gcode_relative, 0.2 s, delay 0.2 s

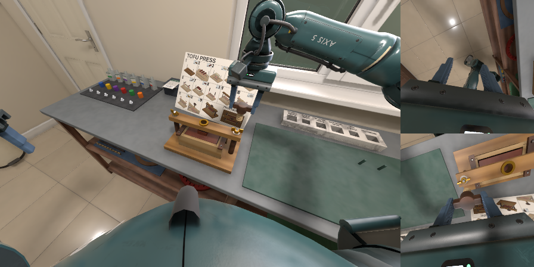R 446 -165 235, -1 0 -100, 50 86 0, 57. L 328 429 218, -1 -1 -100, 42 -91 0, 60. Base. Camera 109 -6 477, 69 -6 -72, -8 -100 0

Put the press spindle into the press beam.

T1 G91 G1 X13.6 Y41.2 Z-6.4 A0.2 B0.2 C5.6 S46.8
